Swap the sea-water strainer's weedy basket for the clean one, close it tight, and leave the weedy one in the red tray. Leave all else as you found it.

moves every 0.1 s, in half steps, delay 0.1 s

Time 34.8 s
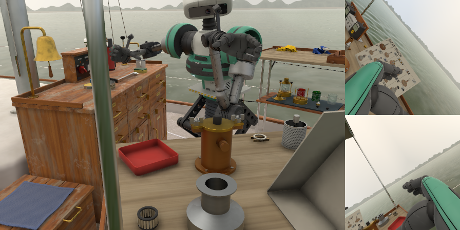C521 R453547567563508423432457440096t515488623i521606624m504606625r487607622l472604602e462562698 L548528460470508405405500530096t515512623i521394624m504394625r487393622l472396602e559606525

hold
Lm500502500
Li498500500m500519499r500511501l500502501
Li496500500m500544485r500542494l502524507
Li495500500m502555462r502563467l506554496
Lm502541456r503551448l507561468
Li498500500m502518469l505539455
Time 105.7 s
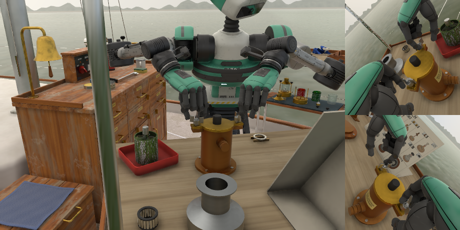C521 R518571433512599490572485432020t515521624i517568625m507544574r490540566l478538559e452542523 L553572435489599489568515572020t515480624i515433625m507457574r490460566l478461559e642558500

R464500487i499505500 L471500521i500493500
R461500501i499503500 L478500532i500496500
R466498513i499500500 L493500538
R474498525i499497500 L506498536i501501500
R487498531i499495500 L520498528i502504500
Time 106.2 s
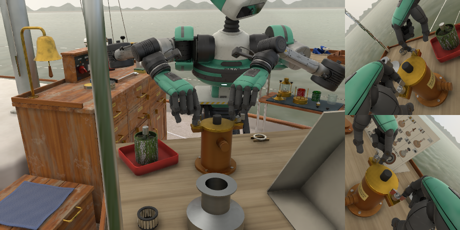C521 R511572430512599490572485432026t515521624i515579626m506544575r490540566l478538559e451543524 L548573439490599489567515572026t515480624i513421625m507457574r490460566l478461559e640559499

R499498533i500493499 L527498518i502508500e532500512
R514498531i500492499 L534500506i502510500e530498511
R525498526i501492499 L535498491i501511499e524498509
R533498514i501494500 L529500479i500509499
R536500500i501496500e505492491 L520500469
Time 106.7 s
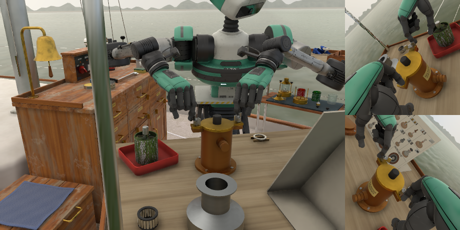C521 R510572438511599489572484432023t515520624i514573625m507544574r490540566l478538559e447543530 L554573443489599489568515572023t515480624i516426626m506457574r490460566l478461559e647559502

R533502486 L506500466i499502499
R526502475i501501500 L495500466i498500500
R513504469 L483500471i498497500
R504504465i500505501 L473502482i498495501
R488502468i500507501 L468504495i498494501
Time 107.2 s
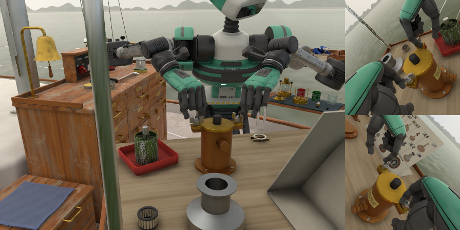C521 R517571435512599490572484432020t515520624i516567624m507544574r490540566l478538559e451542525 L555573435489599489568515572019t515480624i516434624m506457574r490460566l478461559e644558500

R474502472i499508501 L466504507i499492501
R464502483 L467502520i499492501
R459500496i498503500 L476500532
R464498512 L491498537i501498500
R472498524i499498500 L506498536i501501500
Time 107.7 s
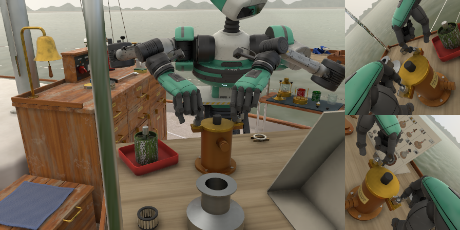C521 R513572429512599490572485433025t515521624i516577626m506544575r490540566l478538559e452543523 L548573437490599489567515572024t515480624i513423626m507457574r490460566l478461559e640558499

R485498531i499496500 L519498530i502504500
R497498533i500494500 L527500520i502506499
R510498531i501492500 L531500507i501509499e530498511
R522498527 L534498493i500509499
R533498516i502493499 L531498479i499509499
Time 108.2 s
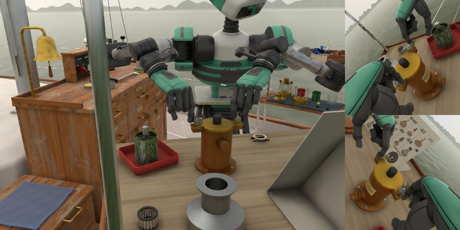C521 R509572436512599489572484432025t515520624i513577626m507544574r490540566l478538559e447543529 L552574443489599489568515572025t515480624i516422625m506457574r490460566l478461559e646560501

R537500503 L523500470
R534502489 L510500465
R527502478 L496502464
R515504469i500502500 L483502471i499498501
R504504465i500504501e516494478 L473504480i499496501
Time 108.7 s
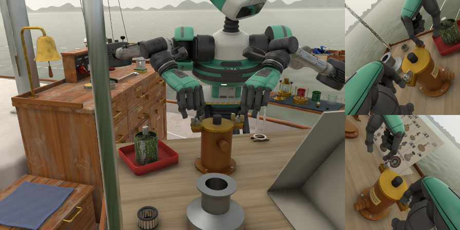C521 R517571437512599490572484432020t515520624i515568624m507544574r490540566l478538559e449543527 L556573437489599489568515572020t515480624i516433624m506457574r490460566l478461559e645559501

R491504467i500506501 L469504493i499494501
R479502471i499508501 L468504506500500500500i499493501
R473500482i499506500 L472502513i499493501
R475500493 L477500517i500495500
R483498500i498501500 L486498514
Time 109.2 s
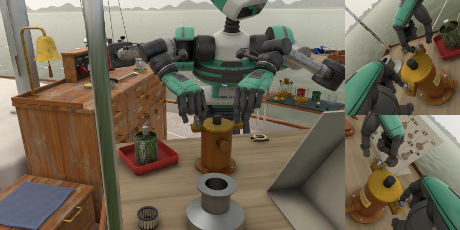C521 R516572430512599490572485433023t515521624i516575625m506544575r490540566l478538559e453543522 L550574435489599489568516572023t515480624i514426626m507457574r490460566l478461559e640558499

Li501499500
Ri498497500 Li501501500
Ri499496500 Li502502500
Ri500495500 L499498504i502503500
R493500502i500495500 L497498509i501504500
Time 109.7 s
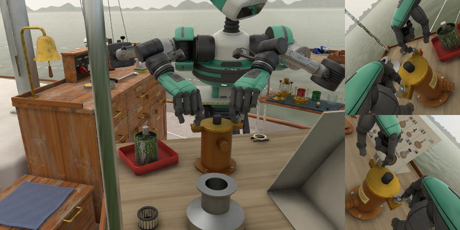C521 R514572430512599490572485432025t515520624i514577626m506544575r490540566l478538559e452543523 L548574437489599489568515572025t515480624i514423625m507457574r490460566l478461559e640558499

R489500502i500495500 L495498513i501504500
R487500506i500494499 L496498516i501505500
R487500508 L498500516
R487500512i501494499 L503500516i501505500
R488500515 L507500517i501505499
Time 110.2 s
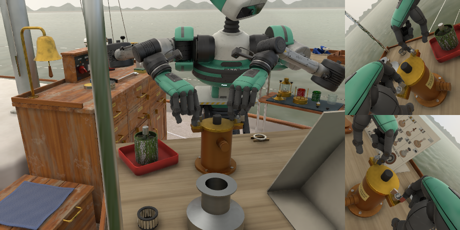C521 R511572430512599490572484432024t515520624i514575626m507544574r490540566l478538559e451543524 L548573439489599489568516572024t515480624i515424626m506457574r490460566l478461559e640559499

R491500518 L511498517i501506499
R495498519500500500500i501492499 L512498515i501508499
R499498521 L513498511i501510499
R501498520i501491499 L516498510i500511499
R506498519i502490499 L517498506i500512498
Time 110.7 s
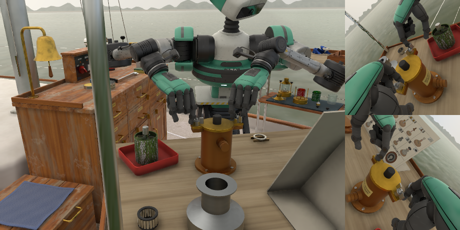C521 R509572433512599489572484432025t515520624i514577626m507544575r490540566l478538559e449543527 L550574442489599489568516572026t515480624i515422626m506457574r490460566l478461559e643559500

R508498518i502488499 L518498504i500514498
R509498516i503487499 L518498502i500516498
R511498517i503486498 L518498502i500517497
Ri504484498 Li500518497
R512498515i504483498 Li500519497
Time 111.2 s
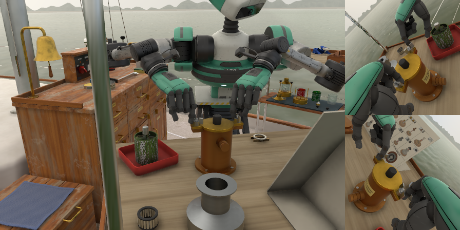C521 R509572435512599489571484431026t515520624i513579626m507544575r490540566l478538559e448543529 L551574442489599489569516571026t515480624i516420626m506457574r490460566l478461559e645560501

Li500520496
Ri504482497 Li500521496
Ri504481497 Li500522496
Ri505481497 Li501523495
R510498514t500496500i505485497 L516498502t500506500i500518496
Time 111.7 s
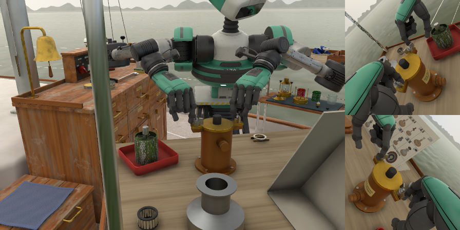C521 R509572435512599489571484431025t515520624i513577625m507544574r490540566l478538559e448543529 L551574442489599489569516571026t515480624i516421626m506457574r490460566l478461559e645560501

R508498507t500494500i505487498 L508498501i500517496
R506498500i505488498 L498498499e492492497
R501496496i504490498 L492496499i500515497
R498492493i503492499 L489492500i500512498
R500484494i501495499 L491482501i500508499
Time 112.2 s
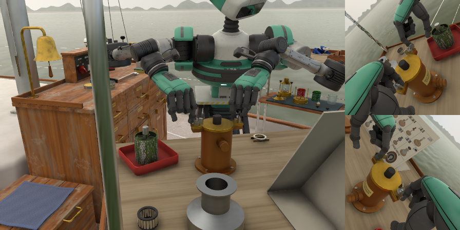C521 R509572433512599489571484431028t515515624i517572625m506544575r490540566l478538559e449543527 L549574442489599489568515571028t515485624i515428624m506457574r490460566l478461559e643559500

R499470496i501499500 L494470500i500503499
R501452498i500503501 L498450499i500499500
R500434500497500501500i499506501 L502432501499500502500i500494501
R497420508493500502500i497509501 L505420508497500503500i500489502
R493414514491500501500i497508500e493472512 L511414517495500507500i500489502
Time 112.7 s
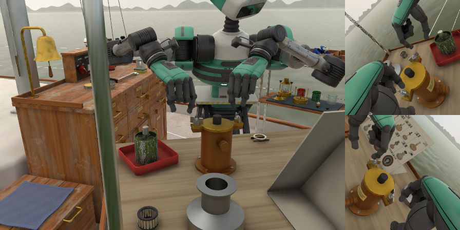C521 R509563432511599489572484432028t515514624i518571625m506544575r490540566l478538559e451541525 L548564442489599489568516572026t515486624i515432624m507457574r490460566l478461559e640554498

R484418528491500501500e487472523 L521416531495500509500e522470504
R477426541489500502500 L531428543495500509500
R467440556486500503500 L541440557493500508500
R459462566486502503500 L548466566495500509500
R461478562486502503500 L545480563495500509500
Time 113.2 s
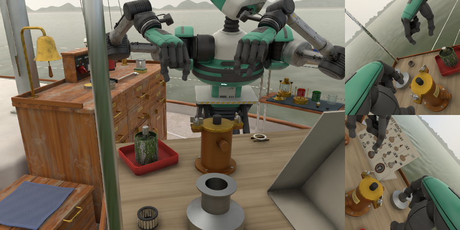C521 R503543440509597479572479434032t515514624i515579625m506544575r490540566l478538559e446535533 L554544450482597483566524571032t515486624i515421626m506457574r490460566l478461559e646548500

R468490552487500502500 L537492551495500507500
R480498531 L521498529496500505500
L507502509
hold
L501502498
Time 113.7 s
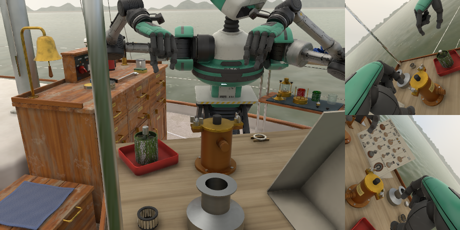C521 R496540451508595470572473436032t515514624i515579625m506544575r490540566l478538559e440537546 L561541461477595479565532569032t515486624i515421626m506457574r490460566l478461559e657551505

hold
hold
R501498503 L499498502
L499498502
hold
